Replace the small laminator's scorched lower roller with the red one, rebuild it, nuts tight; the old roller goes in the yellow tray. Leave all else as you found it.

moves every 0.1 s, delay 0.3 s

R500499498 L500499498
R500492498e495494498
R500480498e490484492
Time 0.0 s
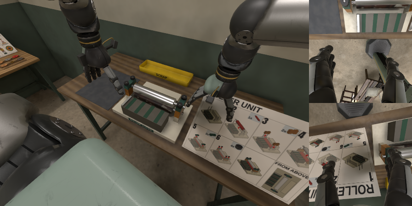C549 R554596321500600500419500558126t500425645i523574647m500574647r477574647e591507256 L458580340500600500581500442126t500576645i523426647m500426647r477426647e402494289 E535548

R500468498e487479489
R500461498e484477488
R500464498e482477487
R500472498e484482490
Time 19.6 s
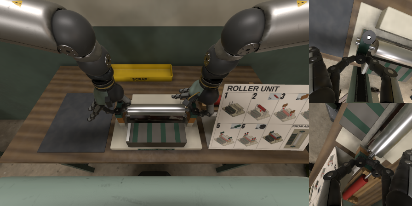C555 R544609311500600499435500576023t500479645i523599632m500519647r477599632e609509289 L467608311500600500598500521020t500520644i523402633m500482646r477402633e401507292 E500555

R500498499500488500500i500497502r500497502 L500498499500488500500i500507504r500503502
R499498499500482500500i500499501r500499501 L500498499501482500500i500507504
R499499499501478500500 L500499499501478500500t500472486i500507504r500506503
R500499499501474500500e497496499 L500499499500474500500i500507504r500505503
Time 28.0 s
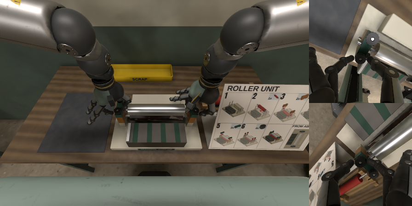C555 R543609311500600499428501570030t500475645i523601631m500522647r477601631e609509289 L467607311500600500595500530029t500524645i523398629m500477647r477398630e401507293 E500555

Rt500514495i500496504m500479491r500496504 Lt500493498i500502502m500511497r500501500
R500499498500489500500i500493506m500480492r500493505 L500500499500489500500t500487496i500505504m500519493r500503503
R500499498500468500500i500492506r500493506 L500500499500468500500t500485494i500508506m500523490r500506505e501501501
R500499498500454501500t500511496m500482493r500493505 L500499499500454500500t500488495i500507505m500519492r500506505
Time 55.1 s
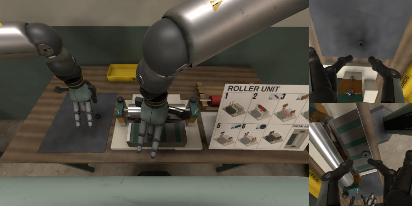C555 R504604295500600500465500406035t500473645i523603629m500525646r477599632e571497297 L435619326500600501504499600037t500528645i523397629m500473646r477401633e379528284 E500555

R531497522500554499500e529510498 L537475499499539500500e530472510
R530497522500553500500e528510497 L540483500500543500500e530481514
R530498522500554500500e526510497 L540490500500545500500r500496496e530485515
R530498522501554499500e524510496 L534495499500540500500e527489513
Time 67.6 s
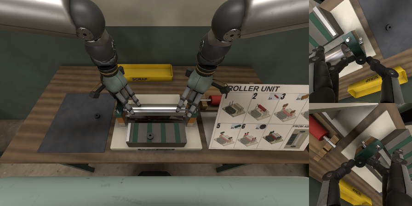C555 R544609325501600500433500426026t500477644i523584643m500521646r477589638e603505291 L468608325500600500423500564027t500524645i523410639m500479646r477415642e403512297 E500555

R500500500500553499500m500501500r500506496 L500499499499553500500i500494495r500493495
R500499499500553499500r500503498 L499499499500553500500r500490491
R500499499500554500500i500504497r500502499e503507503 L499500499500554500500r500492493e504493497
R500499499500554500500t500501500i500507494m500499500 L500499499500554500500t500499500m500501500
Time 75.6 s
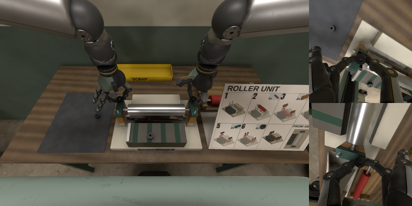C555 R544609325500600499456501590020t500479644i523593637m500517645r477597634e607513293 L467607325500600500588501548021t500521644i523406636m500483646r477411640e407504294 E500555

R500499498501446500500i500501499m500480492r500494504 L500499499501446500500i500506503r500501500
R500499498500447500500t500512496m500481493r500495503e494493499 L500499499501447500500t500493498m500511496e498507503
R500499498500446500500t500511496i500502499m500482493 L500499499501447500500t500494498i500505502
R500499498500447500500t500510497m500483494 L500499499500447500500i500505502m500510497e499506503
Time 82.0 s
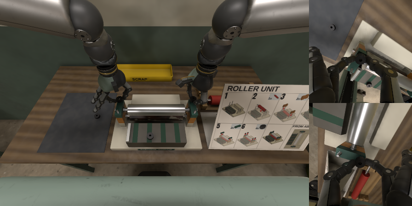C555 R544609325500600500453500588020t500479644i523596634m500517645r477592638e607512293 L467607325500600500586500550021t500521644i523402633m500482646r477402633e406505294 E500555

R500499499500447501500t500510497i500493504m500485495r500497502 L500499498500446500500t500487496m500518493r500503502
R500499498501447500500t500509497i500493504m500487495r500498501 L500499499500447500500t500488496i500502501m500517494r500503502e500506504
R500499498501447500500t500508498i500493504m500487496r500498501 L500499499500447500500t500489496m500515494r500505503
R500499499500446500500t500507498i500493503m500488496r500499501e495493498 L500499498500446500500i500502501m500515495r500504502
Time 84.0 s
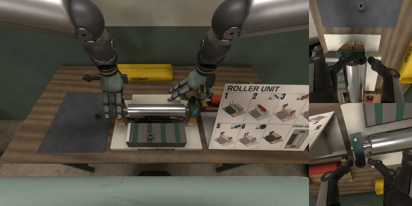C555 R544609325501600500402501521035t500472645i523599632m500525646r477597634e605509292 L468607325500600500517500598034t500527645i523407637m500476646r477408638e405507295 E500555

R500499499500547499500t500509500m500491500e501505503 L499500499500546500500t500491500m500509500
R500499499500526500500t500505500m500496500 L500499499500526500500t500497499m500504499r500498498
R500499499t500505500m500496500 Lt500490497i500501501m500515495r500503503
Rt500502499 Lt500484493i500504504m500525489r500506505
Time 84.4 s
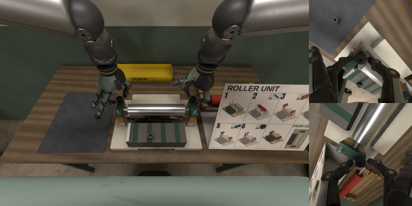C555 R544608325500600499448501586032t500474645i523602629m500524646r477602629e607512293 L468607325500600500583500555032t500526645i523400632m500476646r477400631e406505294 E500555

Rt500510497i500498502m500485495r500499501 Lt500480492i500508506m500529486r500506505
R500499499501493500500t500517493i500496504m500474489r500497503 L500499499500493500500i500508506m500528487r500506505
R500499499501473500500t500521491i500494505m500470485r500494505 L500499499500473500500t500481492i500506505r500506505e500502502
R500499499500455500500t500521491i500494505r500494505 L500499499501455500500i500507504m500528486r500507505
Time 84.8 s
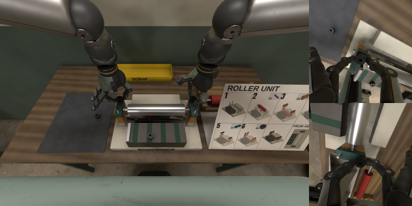C555 R544608325500600499469501595024t500478645i523602629m500520647r477602629e607513293 L468607325500600500594500535021t500520644i523400631m500482645r477400632e407504294 E500555

R499499499500447500500t500522491i500494505m500470485r500494505e495493499 L500499498501447500500i500507504
R499500498500447500500t500521491i500494505r500494505 L500499498500447500500i500506504
R500499498500447500500i500493505r500493504e495493498 L500499499500447500500i500507504m500528487r500504502e498505504
R500499498500447501500i500493504r500493504 L500499499501447500500i500507504r500504503
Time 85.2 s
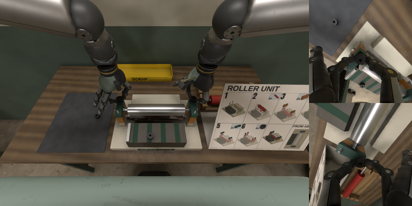C555 R544609325500600500437500578020t500480644i523597633m500517646r477598633e606512293 L468607325499600500575500566020t500520644i523408638m500482645r477408638e406505294 E500555

R500499498500446501500i500494504r500493504e496493498 L500499498501446500500i500504502r500505503
R500500499500447500500i500494504r500494504 L500499498501447500500i500503501
R500499499500446500500i500493504r500494503 L500499499500446500500t500481492i500502501r500500499e498507504
R500499498500448500500i500497502r500494503 L500499499500447499500i500503501r500500499
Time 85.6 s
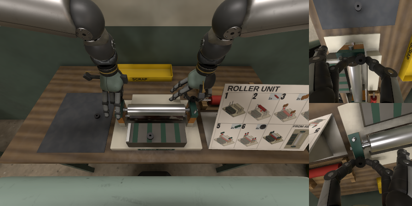C555 R544609325500600500400500508020t500480644i523590639m500518646r477590638e605509292 L468607325500600500504500600020t500520644i523417643m500482645r477413641e405508295 E500555

R500499498501447501500r500494503e495493497 L500499498500447500500i500503501r500502501e498506503
R500499499501453501500i500499500 L501499498501453500500r500505502
R500497499500473500500i500500499r500496502 L501497498500473500500
R500495498 L500496498
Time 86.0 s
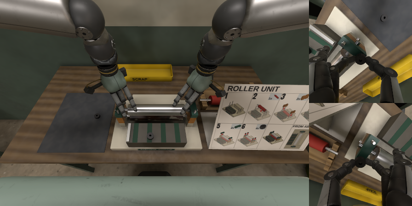C555 R544609325500600500424500435020t500480644i523583643m500518646r477583642e604506291 L468607325500600500431500573020t500520644i523420644m500482645r477416642e403511297 E500555

Ri500498501 Lr500502501
Ri500495502
hold
hold
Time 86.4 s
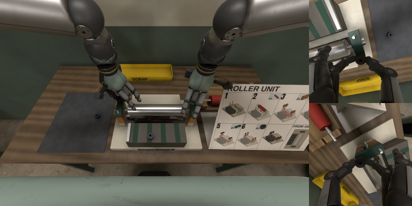C555 R544608325500600500460500408020t500480644i523583643m500518646r477578645e603503289 L468606325500600499407500536020t500520644i523423645m500482645r477421644e403512297 E500555

R500489499 L500488499
R499480497500499500500 L499480499500502500500e503483490
R494482492500498500500 L492483498501510500500e500479485
R487490485500496500500 L484491498501521500500e493488486
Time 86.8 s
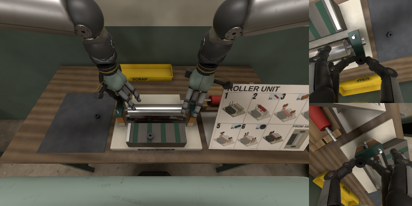C555 R544608325500600500460500408020t500480644i523578645m500518646r477578645e603503289 L468606325500600499407500536020t500520644i523423645m500482645r477422645e403512297 E500555

R477497477500492500500 L473499500500534500500e484498487
R468502470500490500500 L465505500499543500500e479503486
R464503465500489500500 L461509499499548500500e475510486
R463503462500488500500 L461512498500549500500
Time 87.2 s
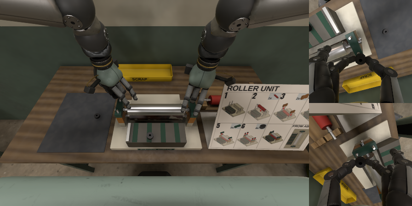C555 R541601322500600500463500407020t500480644i523578645m500518646r477578645e602500287 L464600325500600500414500551020t500520644i523423645m500482645r477422645e400506292 E500555

R464503462500488500500 L466523498500544500500
R465504462500488500500e466493509 L473535499500537501500
R468506466500489500500e465494508 L485544499500522501500
R473510471500490501500e467499509 L495548499e494534516
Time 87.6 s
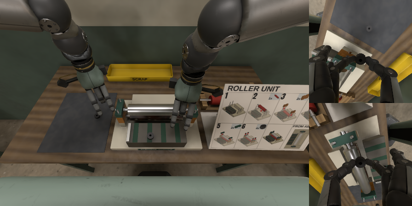C555 R526602308500600500479501402020t500480644i523578645m500518646r477578645e593497290 L449604325501600499465501594020t500520644i523423645m500482645r477422645e390509285 E500555

R481521479499493501500e471508514 L500550499501502500500e494540518
R489530488499496501500 L500546499e498537515
R496532494 L501538498e498532511
R501528498 L502529498e499525508
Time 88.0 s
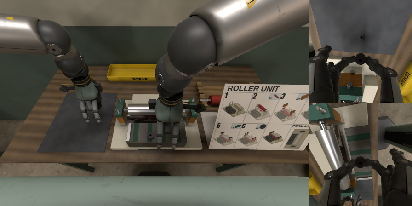C555 R512606293501600501495501400020t500480644i523578645m500518646r477578645e577495294 L441622326500600499500501600020t500520644i523423645m500482645r477422645e386520288 E500555

R502521499 L502520498
R502514498 L501513498
R501506498 L500506499
hold
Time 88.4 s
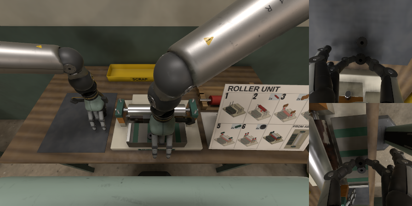C555 R509619290500600500499500400020t500480644i523578645m500518646r477578645e569502301 L441640325500600500501500600020t500520644i523423645m500482645r477422645e385534292 E500555

hold
hold
Rt500511497m500484494 Lt500490497m500515495
Rt500499500m500499500 Lt500501500m500501500
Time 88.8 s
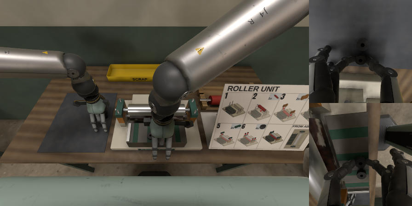C555 R509623290500600500499500400020t500480644i523578645m500518646r477578645e567505303 L441644325500600500501500600020t500520644i523423645m500482645r477422645e385536294 E500555

Rm500501500 Lm500499500
Rt500499500 Lt500501500
R501501500t500499500
Ri500502499m500501500r500502499 Lt500501500m500499500
Rt500494500i500503499m500505500r500503499 Lt500505500i500498499m500495500r500498499
Rt500491500i500512494m500508500r500514493 Lt500508500i500488494m500493500r500488493
Rt500489500i500514492m500509500r500517491 Lt500509501i500483491m500492501r500486492
Rt500490501i500514492m500508501r500516490 Lt500509501i500484490m500493501r500486492
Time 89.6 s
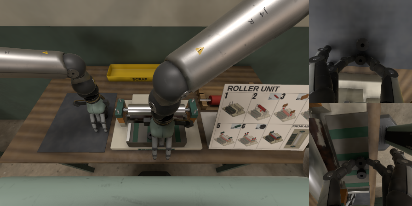C555 R509623290500600500499500400024t500479644i523578645m500520646r477578645e567505303 L441644326500600500501500600024t500522644i523423645m500479646r477422645e385536294 E500555

Rt500492501i500513491m500504501r500511492 Lt500508501i500487491m500494501r500489492
Rt500493501i500510492m500500501 Lt500506501i500491492m500495501r500490493
Ri500506495m500498500r500506494 Lt500500501i500493494m500501500r500491493
Rt500496501r500504496 Lt500491499i500499499m500512498r500497498
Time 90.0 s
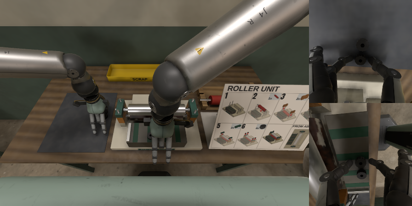C555 R509623290500600500499500400041t500471644i523594636m500529646r477596635e567505303 L441644326500600500501500600038t500529644i523406636m500473646r477408637e385536293 E500555

Ri500503497r500504496 L501499499t500483496i500504504m500523493r500503503
R501499500t500498502i500503497m500499500r500502498 Lt500478493i500506505m500529489r500507506
Rt500499502 Lt500503501i500498498m500491503r500497497
Rt500500501 Lt500507502i500495496m500486504
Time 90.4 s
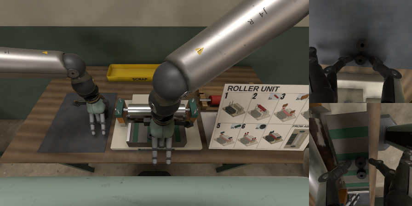C555 R509623290500600500499500400043t500468644i523601631m500528647r477599633e567505303 L441644326500600500501500600034t500529645i523399631m500478645r477400631e385536293 E500555

R501497499t500501501r500502498 L501496499t500508502m500485503r500496497
R502493499t500501500r500505496 L501492499t500505501m500492501r500496496
R502485499t500498499m500504500 L501484500t500501500m500498500
R502477499t500495499m500508500 L501475499m500502500
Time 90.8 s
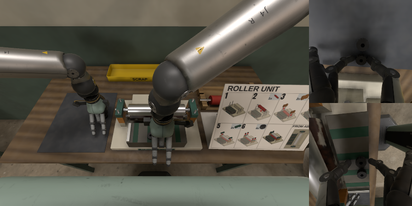C555 R509622290500600500499500400042t500467646i523603629m500527647r477598633e567504303 L441643325500600500501500600033t500527645i523399630m500476646r477402633e385536293 E500555

R505471502500500499500t500499499m500503500 L502466499
R509468506500500497500t500497500m500504500r500502498 L501457499r500499499e500478491
R515470512500500496500t500495500m500506500 L502453499t500503500m500497500e501475490
R521476518500500495500t500491500m500509500 L503451499m500497500
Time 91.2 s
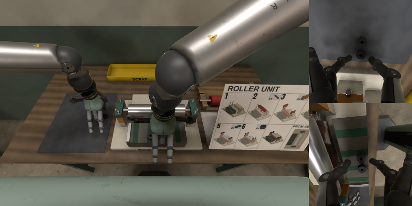C555 R509615290500600500499500400049t500465645i523603629m500532647r477601631e571501300 L441635325500600500501500600040t500529645i523397629m500472647r477398630e384533291 E500555

R527484524500500493500t500488500m500512500r500502498e511490488 L506453499e505474492
R532491530500500492500t500487500m500512500r500503497e506493491 L511458498t500505500m500495500e511469493
R535496532500500491500t500487500m500512500e503496495 L518466495t500508500m500492500e516473499
R535499531500500491500m500509500e500499499 L527475492t500511500m500490500e519479505
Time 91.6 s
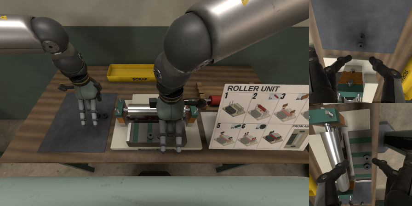C555 R516603297506600500499500400061t500460645i523603629m500538647r477600631e578494293 L441615325500600500501499600043t500531645i523397629m500470647r477398629e383524287 E500555

R532500528500500492500e497499500 L534484491t500512500m500488500e525477508
R526500523501500493500 L539491490t500513500m500488500e529479511
R519500516501500495500 L537495489t500513500m500488500e527487514
R511499509501500497500 L531498490t500511500m500490500e522494513
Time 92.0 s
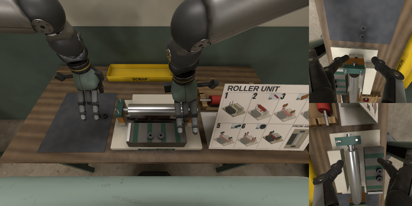C555 R531602311519598499499500400086t500447645i523603629m500551647r477601631e580492291 L450602323500600500501500600059t500539645i523397629m500462647r477398629e388512285 E500555

R505499504 L523499493
R502500501500500499500 L514499495
L507499497
L503500499
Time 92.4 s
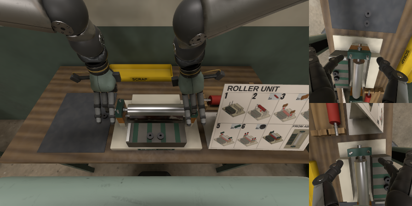C555 R538602318525597500499500400089t500446645i523603629m500552647r477601631e579491290 L465600319499600500501500600086t500552645i523397629m500449647r477398629e399505290 E500555

hold
hold
hold
hold
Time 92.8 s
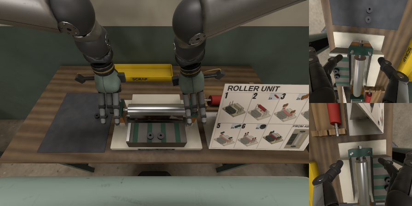C555 R539602318526597500499500400089t500446645i523603629m500552647r477601631e579492290 L468600318500600500501500600090t500554645i523397629m500447647r477398629e402504291 E500555

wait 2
R506509499 L500510499
R511519499 L500521499
R511523499 L500524499
R508522499t500503500m500499500r500502498 L500522499t500496500
R504519499t500507500m500496500 L500518498t500493500m500504500
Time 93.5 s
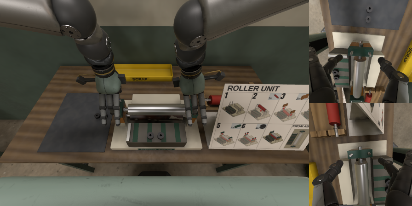C555 R541604318526597500499500400089t500446645i523603629m500552647r477601631e579492291 L468603318500600500501500600090t500554645i523397629m500447647r477398629e402505292 E500555

R502515498t500507500m500492500 L500514498m500507500
R501508498t500509500m500490500 L500508498t500493500m500510500
Rt500502500i500499501m500494500r500502498 Lt500500501m500504500
Rt500516499i500495504m500474497r500500499 Lt500487500i500503502m500522498r500503503
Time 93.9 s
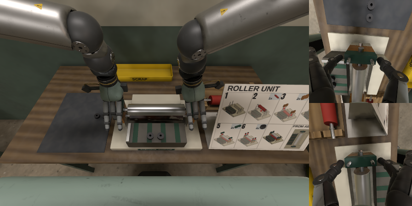C555 R543614318526597500499500400084t500449645i523603629m500550647r477600632e581498295 L468612318500600500501500600084t500551645i523397629m500448647r477398629e403511296 E500555

Rt500532494i500494505m500452486r500498502 Lt500470496i500505504m500544489r500504504
Rt500542489i500494505m500441476r500495504 Lt500457489i500506505m500558477r500506505
Ri500494505m500442477r500495504 Li500506505m500556478r500506505
Rt500544487i500494505m500441475r500494504 Lt500455486i500506505m500558474r500506505
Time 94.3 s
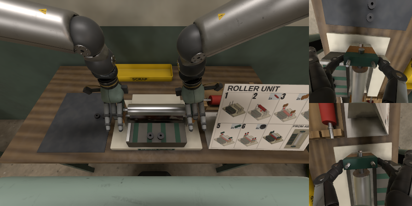C555 R543615318526597500499500400075t500452645i523600631m500544647r477598633e581499297 L468614318500600500501500600075t500549646i523399631m500456647r477399630e403512297 E500555

Rt500540489i500493505m500444478r500495503 Lt500458488i500507505m500556477r500506505
Rt500537491i500493504m500447481r500496503 Lt500461490i500507504m500554480r500507505
Rt500535492i500493504m500450483r500494503 Lt500463491i500507504m500552482
R500493498t500533493i500493504m500452485r500494503 L501492498t500466492i500507504m500549484e501493497
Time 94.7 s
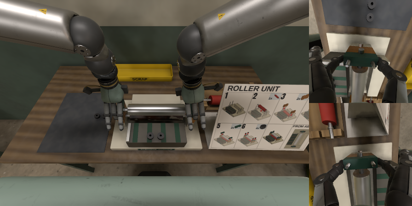C555 R543615318526597500499500400073t500454645i523594637m500544647r477592638e581499296 L468614318500600500501500600072t500546645i523406636m500456647r477405635e403512297 E500555

R500481498t500532494i500493504m500453486r500497502 L501480499t500466493i500507504m500548485r500504502
R500472499t500531494i500493504m500454486r500495502 L500471499t500467493i500507504r500504502
R500469498r500495502e502484485 L500468498i500506503m500547485r500504502
R498473496m500454487r500497501e500485486 L497473500i500505502r500505502
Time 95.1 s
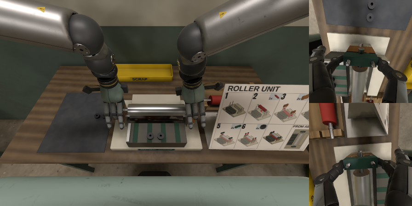C555 R543613317526597499499500400073t500454645i523585642m500545647r477585642e581499296 L468612318500600499501501600073t500546645i523414641m500456647r477411640e403511296 E500555

R494482492r500496502 L489484502r500505502
R487491486 L477494505m500547486r500505502
R479498477 L464502509r500504502
R472502469t500534493i500499500m500451484 L454507510
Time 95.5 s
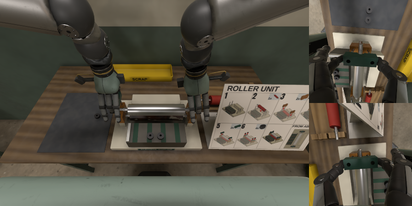C555 R543602317526597500499500400073t500454645i523580645m500545647r477581644e582492290 L466601318500600500501500600073t500546645i523421645m500455647r477417643e401505292 E500555

R468504463t500542488m500441475 L449511509e471514482
R468505463t500544487m500439473 L452518508t500462490m500555479e475516485
R471508465500500500500t500545487i500499500 L456528505t500457487m500560474e478522490
R479516474m500439472 L462537502t500456487m500561473e481524494
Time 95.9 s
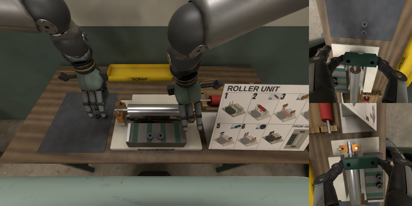C555 R533602306526597500499500400073t500454645i523579645m500544647r477578645e577491290 L450602322500600500501500600073t500546645i523423645m500455647r477422645e391509285 E500555

R488527484 L468542500m500562473
R495532492 L474544500e485531499
R499529496 L476544499e486535499
R500523498 L481541498e488537500
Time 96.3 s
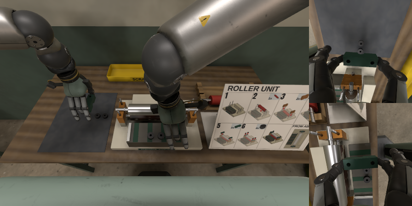C555 R521608294526596500499500400073t500454645i523577645m500544647r477578645e566492294 L431617326501600500501500600073t500546645i523422645m500456647r477422645e381518280 E500555

R501516499 L491534497e495529504
R501509499 L498526497e498523505
R502503499 L501517499e499516504
L502509499e500510503
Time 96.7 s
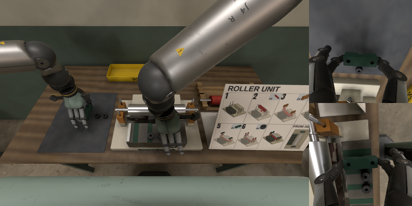C555 R520620292526597499499500400073t500454645i523577645m500544647r477578645e559500300 L422636326500600499501501600073t500546645i523422645m500456647r477422645e374532279 E500555

hold
L501499499
hold
hold
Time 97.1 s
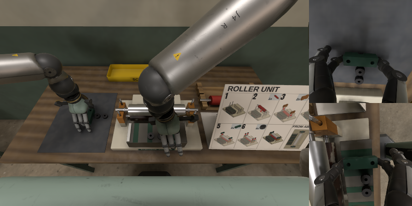C555 R520622292526597500499500400073t500454645i523577645m500544647r477578645e558502302 L421644326500600500501500600073t500546645i523422645m500456647r477422645e373540280 E500555

R501500499t500524496m500465492 L501500499t500476497m500535493
Rt500499500m500500501 Lt500499500m500500501
Lt500501500
Rm500500501 Lm500499500
Rt500500501m500499500 Lt500501500
Rt500499500m500500499
Rt500497500m500502499 Lt500503501m500498500
